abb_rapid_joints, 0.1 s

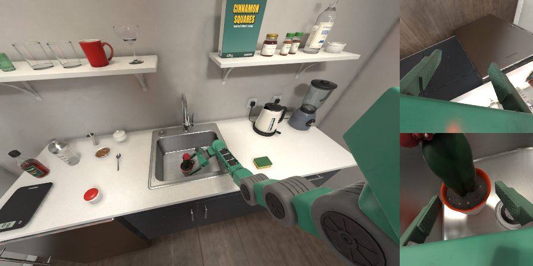R joints 51 36 -13 52 85 -96 -72, 499 -545 847, 66 49 -57, 60 -80 0, 104. L joints -6 -38 55 92 37 -101 130, 449 162 983, 41 -15 -90, 91 6 41, 90. Torso joints 484. Base. Head -68 42. Camera 231 -77 1634, 28 -69 -67, -93 -38 0
T_ROB_R: MoveAbsJ [51.4,35.9,-12.8,51.6,85.1,-95.5,-72.5], vmax, fine, tool0;
T_ROB_R: g_MoveTo 103.9;
T_ROB_L: MoveAbsJ [-6.3,-38.2,55.3,91.6,36.9,-100.6,129.5], vmax, fine, tool0;
T_ROB_L: g_MoveTo 89.6;
Set_torso [484.0];
Set_base [0.0,0.0,0.0];
Set_head [-67.9,42.0];

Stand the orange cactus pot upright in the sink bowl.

T_ROB_R: MoveAbsJ [54.7,32.6,-10.7,58.1,87.5,-103.1,-66.6], vmax, fine, tool0;
Set_base [-0.1,0.3,0.0];
